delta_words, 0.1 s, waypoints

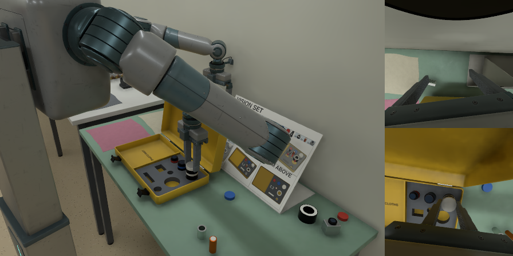R 2 659 946, 0 100 0, 56 0 -83, 45. L 108 567 1285, 0 100 0, 70 0 -71, 128. Base. Camera 743, 0 47 88, 100 -1 0

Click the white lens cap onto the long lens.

R down 4 tipaway 0 close 10 L near 1 B500500500
